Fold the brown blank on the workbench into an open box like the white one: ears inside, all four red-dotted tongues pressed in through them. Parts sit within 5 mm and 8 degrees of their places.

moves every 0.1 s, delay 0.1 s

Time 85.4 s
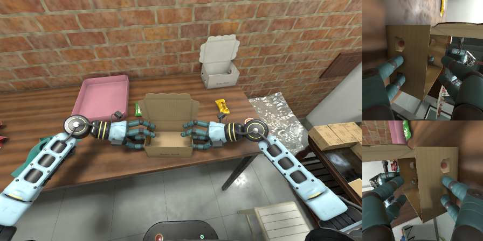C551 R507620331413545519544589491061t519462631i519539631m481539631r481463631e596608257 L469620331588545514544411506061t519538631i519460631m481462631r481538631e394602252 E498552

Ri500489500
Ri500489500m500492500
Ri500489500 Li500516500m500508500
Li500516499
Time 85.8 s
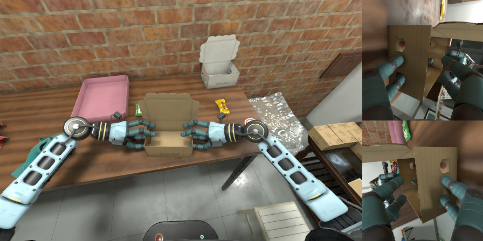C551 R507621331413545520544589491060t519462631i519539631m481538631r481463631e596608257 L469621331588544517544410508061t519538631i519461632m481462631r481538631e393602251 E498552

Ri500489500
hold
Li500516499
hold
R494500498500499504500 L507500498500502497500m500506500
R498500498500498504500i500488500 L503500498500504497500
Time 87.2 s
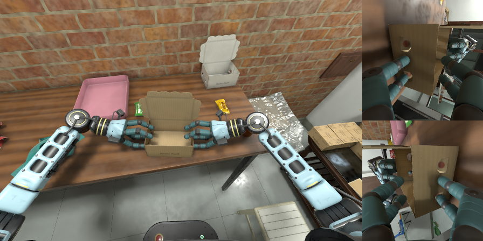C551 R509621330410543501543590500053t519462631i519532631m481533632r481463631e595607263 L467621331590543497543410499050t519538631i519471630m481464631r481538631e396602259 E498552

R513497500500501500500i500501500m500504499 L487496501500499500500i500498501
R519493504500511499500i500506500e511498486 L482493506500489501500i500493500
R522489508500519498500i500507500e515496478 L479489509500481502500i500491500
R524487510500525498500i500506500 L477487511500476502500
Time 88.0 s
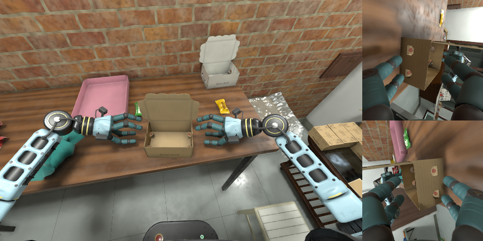C551 R523614334416547528545588485078t519452631i519546631m481547631r481453631e606601250 L454614335585547525545412514077t519548631i519454631m481454631r481546631e385594246 E498552

R527459482497515493500r500498500 L473459483498485507500
R519470486498510495500 L482470487498491505500
R511483492 L491483492i500499500r500501500
L496492497499498501500
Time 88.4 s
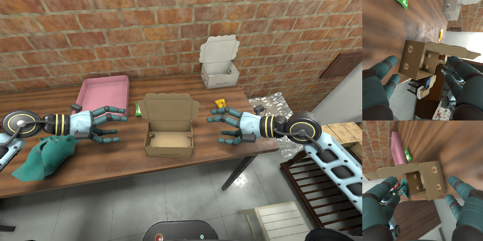C551 R531603329426554540548584475083t519450631i519550631m481549631r481450631e613594246 L445603331575554538548416524082t519550631i519451631m481450631r481549631e379586239 E498552

hold
hold
hold
hold
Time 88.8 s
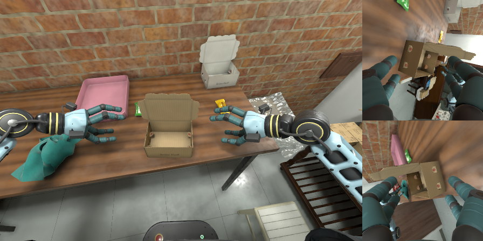C551 R532602329427554541548584474083t519450631i519550631m481550631r481450631e613593245 L445601330575554538548416525083t519550631i519450631m481450631r481550631e379585238 E498552

hold
L500500499
hold
hold
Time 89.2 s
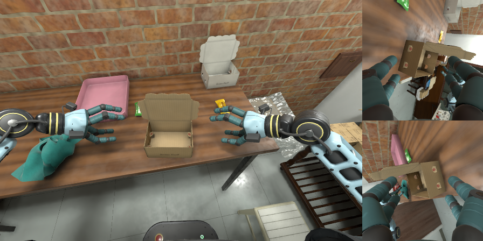C551 R532602329427554541548584474083t519450631i519550631m481550631r481450631e613593245 L445601330575554538548416525083t519550631i519450631m481450631r481550631e379585238 E498552

hold
hold
hold
hold
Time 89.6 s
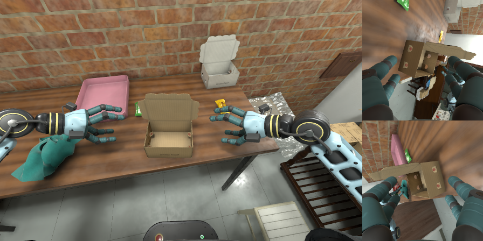C551 R532602329427554541548584474083t519450631i519550631m481550631r481450631e613593245 L445602330575554538548416525083t519550631i519450631m481450631r481550631e379585238 E498552

done
